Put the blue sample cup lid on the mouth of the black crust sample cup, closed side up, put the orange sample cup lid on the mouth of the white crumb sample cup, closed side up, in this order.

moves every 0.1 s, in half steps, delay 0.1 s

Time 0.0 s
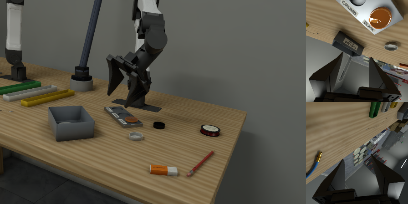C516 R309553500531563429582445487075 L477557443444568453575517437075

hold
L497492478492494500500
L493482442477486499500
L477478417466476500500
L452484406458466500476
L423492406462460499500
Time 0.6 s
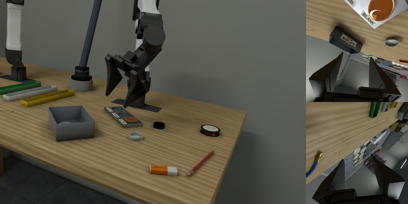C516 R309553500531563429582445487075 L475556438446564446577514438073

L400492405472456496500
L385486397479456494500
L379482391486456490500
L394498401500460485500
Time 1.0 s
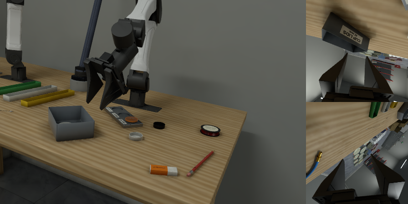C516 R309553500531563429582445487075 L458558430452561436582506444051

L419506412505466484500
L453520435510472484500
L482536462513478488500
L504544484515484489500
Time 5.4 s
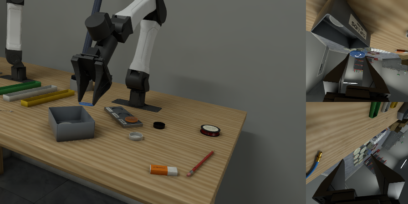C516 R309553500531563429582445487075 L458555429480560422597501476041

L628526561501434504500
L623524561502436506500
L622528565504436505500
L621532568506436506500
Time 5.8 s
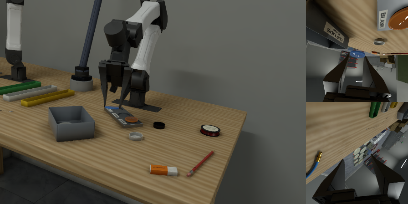C516 R309553500531563429582445487075 L475557436501558419600503503041

L615534567509438508500
L610534565509442510500
L610530560507442510500
L611528556507444508500
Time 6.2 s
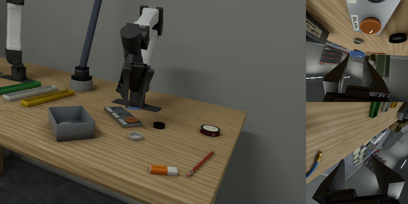C516 R309553500531563429582445487075 L492558443521558421595507530041

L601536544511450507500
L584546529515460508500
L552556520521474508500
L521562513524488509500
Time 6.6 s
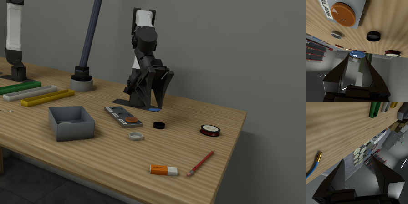C516 R309553500531563429582445487075 L508560449540559430583509555041

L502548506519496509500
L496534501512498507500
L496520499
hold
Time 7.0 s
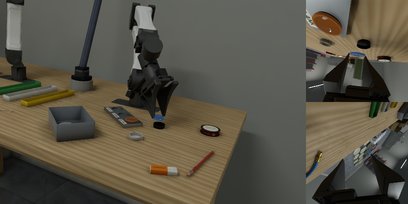C516 R309553500531563429582445487075 L511568451541568440580504560041

L497504497
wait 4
L504500499491496499500
L508498500486494494500
L515498500478490490500
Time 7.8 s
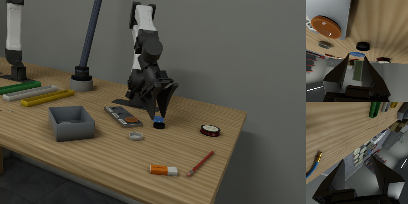C516 R309553500531563429582445487075 L511569451541570441580503560041

L521500502475488487500
L522502504475488487500
L520502502478488488500
L517502501
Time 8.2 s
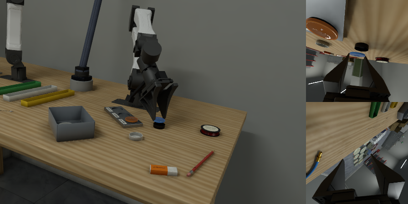C516 R309553500531563429582445487075 L512569452545563437579506562041

L512502498
hold
L505500496495496497500
L504502499
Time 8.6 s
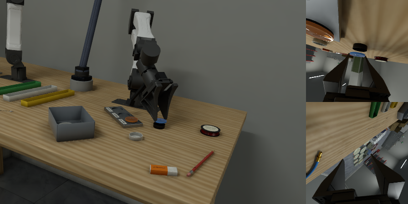C516 R309553500531563429582445487075 L513569453548558435577507563041

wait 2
L499514511504498501500
L497524518511498501500
L496530520513498502500
L496536522516498504500
L495540525518498505500
L497540524518498505500
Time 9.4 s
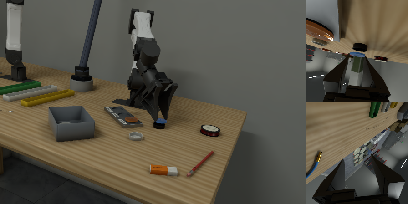C516 R309553500531563429582445487075 L513570453548559435577506563041

L496536522518498505500
L496534520
L495528518514498504500
hold
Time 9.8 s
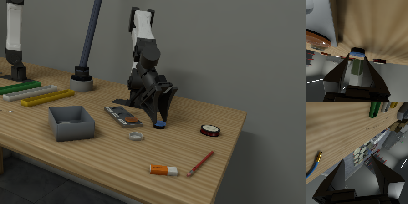C516 R309553500531563429582445487075 L513573454548563439577503563041

L498518513
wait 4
L500500500500500500500
hold
hold
hold
L501502502500500500517
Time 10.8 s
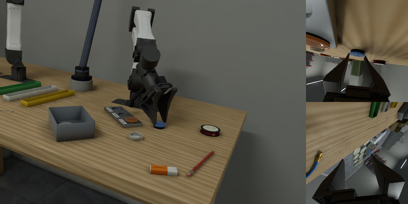C516 R309553500531563429582445487075 L513574454548564439577503564041

hold
hold
hold
L499492502504500499500
L500466506503498497500
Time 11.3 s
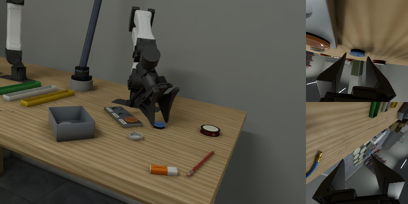C516 R309553500531563429582445487075 L513574454548564439577503564058

L500440508498498494500
L501410504489498491500
L499402498481500487500
L501428502
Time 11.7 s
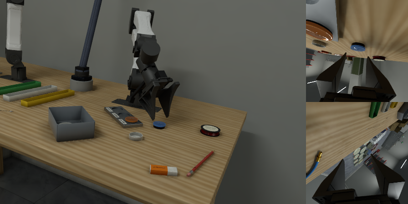C516 R309553500531563429582445487075 L513567454548561437578504563058

hold
hold
hold
L477498507503506503500
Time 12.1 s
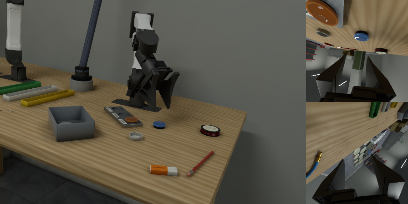C516 R309553500531563429582445487075 L513561454550556434578504563058

L453500504499514511500
L426492498494522514500
L412484491488528516505
L402488486484532515500
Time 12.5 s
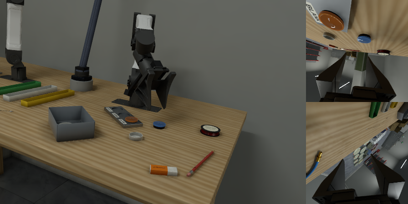C516 R309553500531563429582445487075 L507561454544557431582507557058

L404496486483532514500
L416514484488530510500
L432536483498524507500
L458550486507514502500
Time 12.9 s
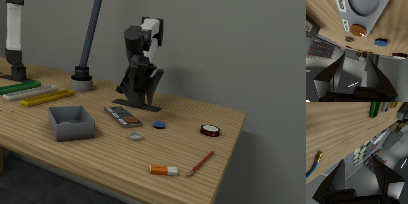C516 R309553500531563429582445487075 L493559452527554420590515540063

L478548490513506500500
L492540494512500498500
L495530497510498499500
L498522499
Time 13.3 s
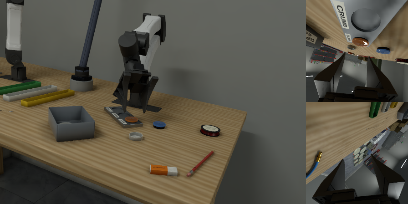C516 R309553500531563429582445487075 L489565451524559423592512537063

hold
L499508498500498500500
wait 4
L496518514508502498500
L492530528517506495500
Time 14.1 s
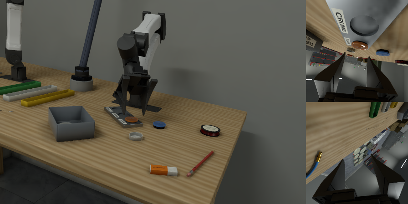C516 R309553500531563429582445487075 L489567451524561424592510537063

L492542534525508492500
L497550537529506491500
L502548535529504491500
L504540528523502493500
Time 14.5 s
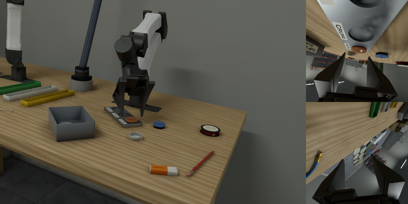C516 R309553500531563429582445487075 L487571453522566428594506534063

L505528522517500495500
L503520516
hold
hold
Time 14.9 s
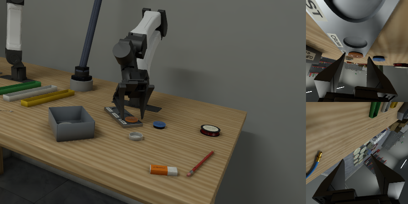C516 R309553500531563429582445487075 L488574455523570432594502534063

L503510510506500498474
hold
hold
L504510511505500496493
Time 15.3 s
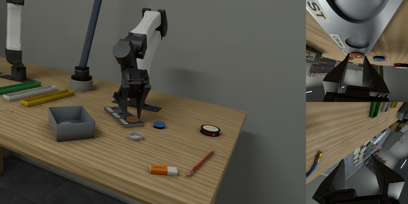C516 R309553500531563429582445487075 L487574455523570432594503534041

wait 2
L504510511506500498504
L504506511504500499500
L504500511500500500500
L502492508494500502500
L498474501485500505500
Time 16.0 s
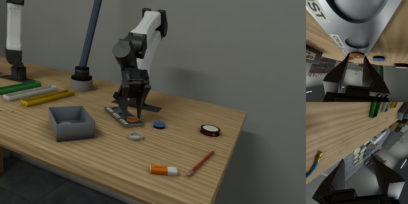C516 R309553500531563429582445487075 L487573455523570432594503534041

L495458489475502508500
L491430469466504511500
L489408445460506512500
L499412408464508507500
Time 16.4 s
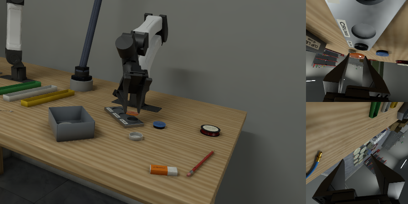C516 R309553500531563429582445487075 L487566453520561424594511533041

L513420371473506500500
L525436348481506493500
L527456343491506490500
L522484361497508490500
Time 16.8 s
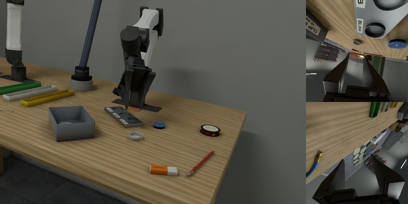C516 R309553500531563429582445487075 L490561440521557421593512534041

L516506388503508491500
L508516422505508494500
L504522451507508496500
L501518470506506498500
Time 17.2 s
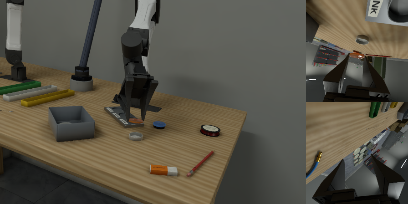C516 R309553500531563429582445487075 L493564426522561424594507533041

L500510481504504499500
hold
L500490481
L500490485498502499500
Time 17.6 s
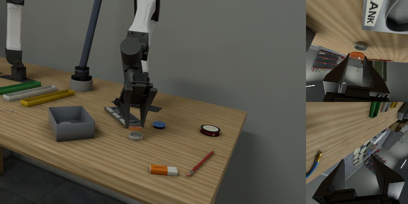C516 R309553500531563429582445487075 L493569426522564427595505532041

L501494491499502498500
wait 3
L501500496509502501500
L502506501518502503500
L502510508529502506500
L504514511533502507500
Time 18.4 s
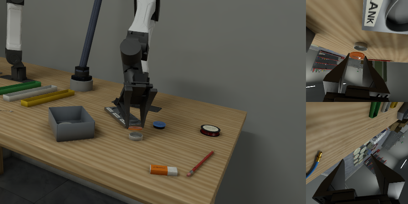C516 R309553500531563429582445487075 L493569426522566428595504532041

L504512511533502507500
L503512510530502508500
L502508508
L501504504
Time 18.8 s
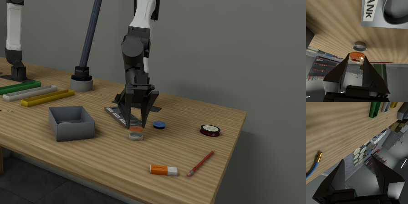C516 R309553500531563429582445487075 L494570425521574436594502533041

L499502504
L499502504
L501502502504502501500
hold
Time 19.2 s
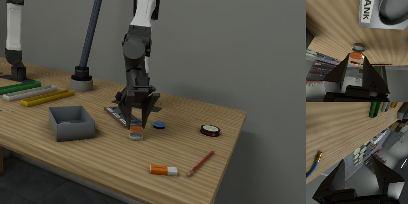C516 R309553500531563429582445487075 L494571426519578440594502533041

hold
L502500493502502499500
L502502487499504498500
L502504487501504498500
L503508489
L503510489502502499500
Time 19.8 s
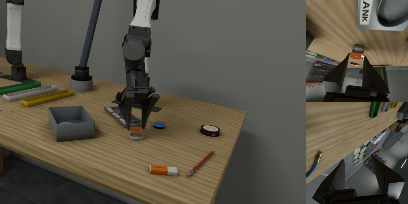C516 R309553500531563429582445487075 L494572426519578441595501532041

L503512489504502499500
L501514489
L501514491504502501500
L501512491504502499500
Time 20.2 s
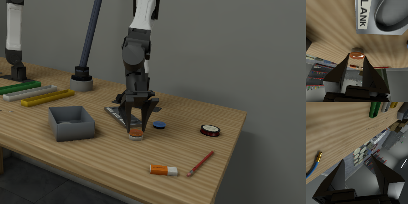C516 R309553500531563429582445487075 L494575427519580443595500532041

L501508489502502499500
L501508491
hold
hold
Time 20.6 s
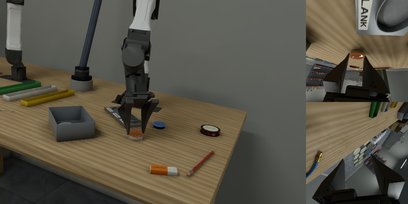C516 R309553500531563429582445487075 L494575427519580444595500532041

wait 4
L503482489494502500500
L503458482485502500500
L502448480481502500500
L502444480479502500500
L502464485485502500500
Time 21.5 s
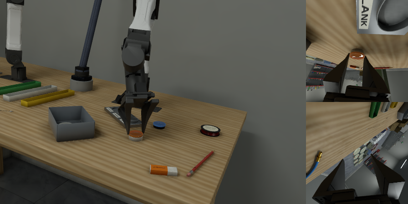C516 R309553500531563429582445487075 L494574426519580443595500532041

L501492491496502499500
L502506493
L503508495502502499500
L501510498504502499500
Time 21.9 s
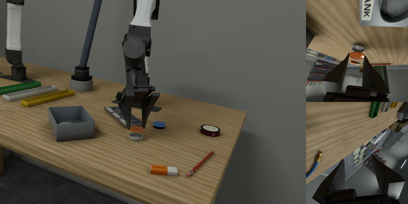C516 R309553500531563429582445487075 L494570425519577439595502532041

L502510499
hold
L502506499
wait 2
L503508495
L502510493501504498500
L502516493503504497500
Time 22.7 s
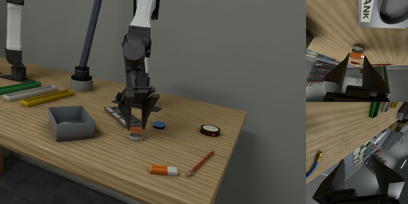C516 R309553500531563429582445487075 L494571425519578440595501532041

L503520495506504498500
L501522498506504498500
L501522498506502498500
L501520496506502498500
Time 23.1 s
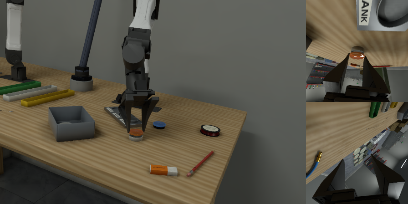C516 R309553500531563429582445487075 L494574426519579442595500531041

L501518496
L500512494504502499500
hold
L501512498
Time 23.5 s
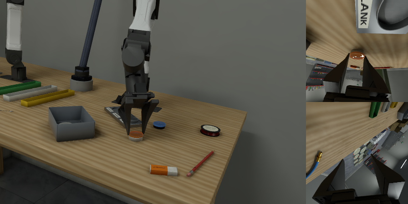C516 R309553500531563429582445487075 L494575426519580443595499531041

hold
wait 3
L502510499504502499517
hold
hold
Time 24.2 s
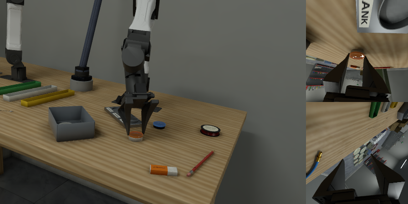C516 R309553500531563429582445487075 L494575425519580443595499531048

hold
L501490504501500498500
L504462513501498496500
L505438530496496493500
L503416551490494488500
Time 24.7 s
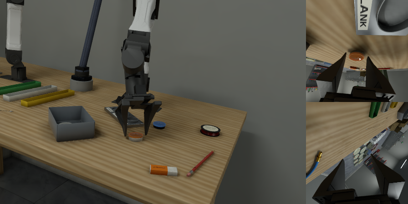C516 R309553500531563429582445487075 L494576426519581444595498531058

L499394559478494484500
L493386565472496483500
L489394566471496486500
L489406560471496488500
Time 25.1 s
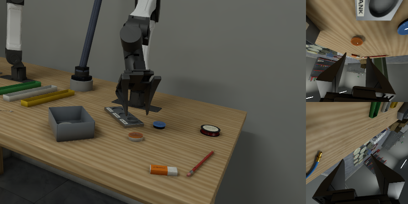C516 R309553500531563429582445487075 L492558431523571433595499531058

L493426546479496492500
L499458532488496493500
hold
hold
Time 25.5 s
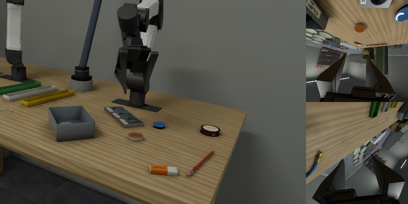C516 R309553500531563429582445487075 L490545436524559423595500530058

hold
L496512499499512498508
L488518487494526495500
L485524479492542494500
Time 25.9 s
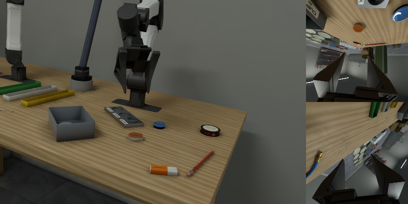C516 R309553500531563429582445487075 L491545436525560424595499530066

L485526473491552490500
L488524468490558488500
L490520467488564487500
L489522466490568486500
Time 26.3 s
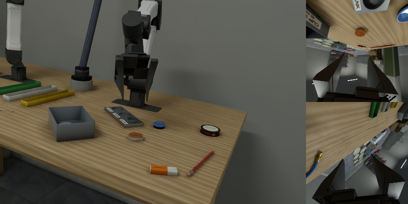C516 R309553500531563429582445487075 L490551435513559420599496513066

L493526469490570486500
L491530471491570486500
L490530474491570486500
L489522472491570486500
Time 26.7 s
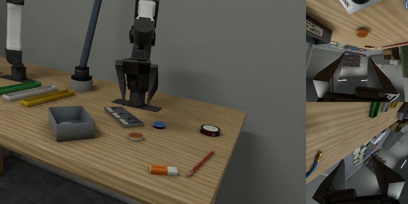C516 R309553500531563429582445487075 L492554431496557418599491488066

L491516469490570486500
L493522477496570487500
L493528485501568489500
L494524487503566489500
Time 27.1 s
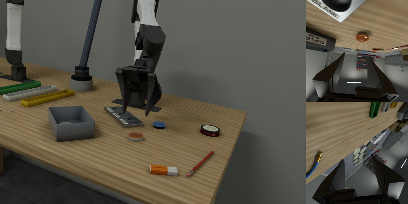C516 R309553500531563429582445487075 L492560429478560423592487463066

L495518485505566490500
L495514485507564488500
L499512482509560487500
L500508479507554488500
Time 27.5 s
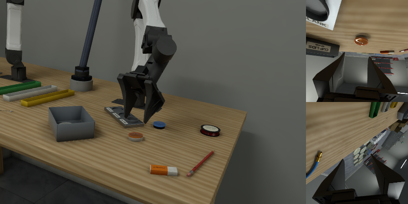C516 R309553500531563429582445487075 L494564427463564433579484441066

L502508479505546488500
L500516487506534494500
L499526496510524499500
L497528503
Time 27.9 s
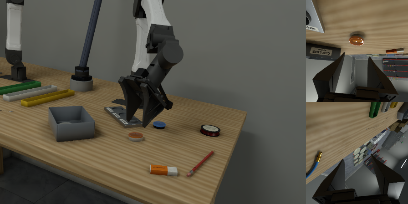C516 R309553500531563429582445487075 L494566423455569443565481427066

L495524506510510505500
L496514501506506505500
hold
hold
